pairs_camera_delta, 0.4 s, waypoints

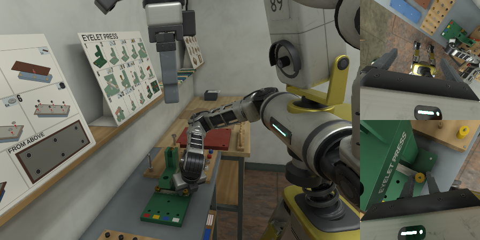R 21 270 873, -11 65 75, 93 -20 31, 32. L -15 -58 387, 8 93 35, -4 -35 94, 110. Base. Camera 1429, -8 -93 -35

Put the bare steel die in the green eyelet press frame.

R: position x=+16 y=-39 z=+14 rotation rx=-10.1 ry=-8.1 rz=-8.3 | L: position x=+0 y=+0 z=+0 | base forward=+0 left=+0 turn_left=+0.0
